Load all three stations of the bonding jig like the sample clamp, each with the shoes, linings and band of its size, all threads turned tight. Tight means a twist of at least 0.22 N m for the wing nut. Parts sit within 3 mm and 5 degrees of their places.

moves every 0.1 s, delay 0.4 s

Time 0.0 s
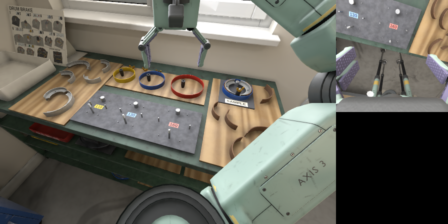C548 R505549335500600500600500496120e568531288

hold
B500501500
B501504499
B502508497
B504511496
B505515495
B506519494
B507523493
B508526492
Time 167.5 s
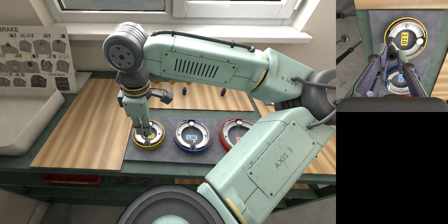C548 R483592317500600500505500600018e570548300

R498501502
R498503502
R499504502
R500505501
R500505500
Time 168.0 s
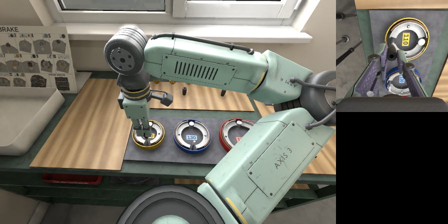C548 R483592317500600500505500600018e570548300

R500505500
R500505500
R500506500
R500506500
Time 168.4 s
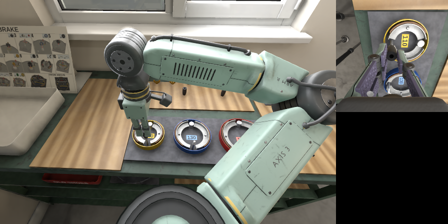C548 R482594318500600500505500600018e569549301

R500505500
R500505500
R500505500
R500505500
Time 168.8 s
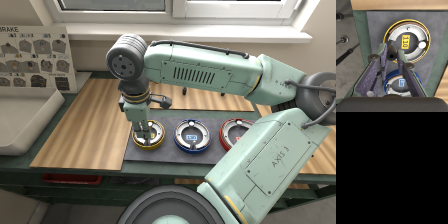C548 R482597318500600500505500600018e570550301

R500505500
R500506500
R500506500
R500505500
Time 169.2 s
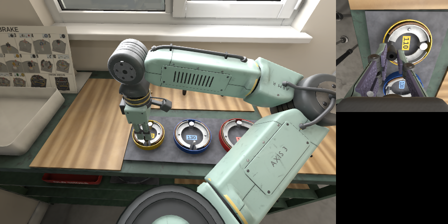C548 R482599318500600500505500600018e570551301

R500505500
R500505500
R500505500
R500505500e501499499
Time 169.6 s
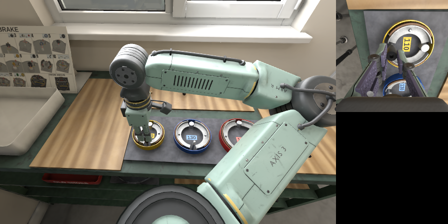C548 R482602318500600500505500600018e570553302

R500506500
R500505500
R500505500
R500505500
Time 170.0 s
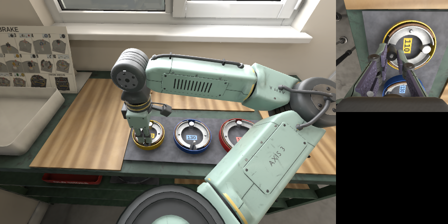C548 R482604318500600500505500600018e570553302

R500505500
hold
hold
R500501500500500500510
